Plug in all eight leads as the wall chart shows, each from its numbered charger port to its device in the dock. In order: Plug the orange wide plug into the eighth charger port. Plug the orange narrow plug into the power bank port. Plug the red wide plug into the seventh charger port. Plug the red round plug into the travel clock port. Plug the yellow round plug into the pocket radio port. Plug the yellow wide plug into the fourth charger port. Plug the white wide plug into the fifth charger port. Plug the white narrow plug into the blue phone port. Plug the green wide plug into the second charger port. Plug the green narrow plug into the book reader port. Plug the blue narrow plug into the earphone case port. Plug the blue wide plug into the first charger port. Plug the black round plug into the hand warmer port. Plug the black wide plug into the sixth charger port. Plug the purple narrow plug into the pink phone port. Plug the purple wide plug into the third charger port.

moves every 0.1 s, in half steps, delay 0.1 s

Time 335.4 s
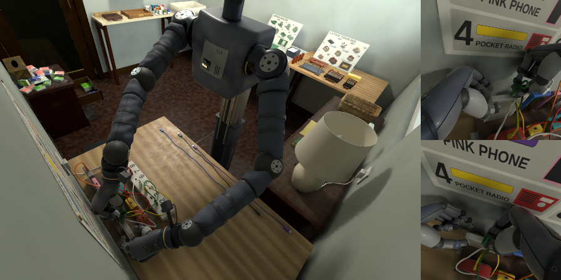C546 R444668316537590478425515435001t512531626i517548625m506546562r490543556l478541551e448605422 L456673306441564550568505574015t515474624i516431625m506456574r491460566l479461560e562626347

hold
L494508504t500497500i500503500
L489514509t500495500i500505500
L487518511
L489516511t500496500i500505500
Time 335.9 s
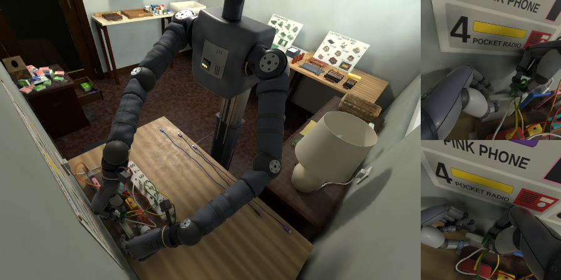C546 R444668316537590478425515435001t512531626i517548625m506546562r490543556l478541551e448605422 L454675308441564550568505574010t516471624i516435625m506456574r491460566l479461560e561627347

L492510507t499496500i500505500
Lt499496500i500505500
Lt499500500i500505500
Lt500501500i500505500
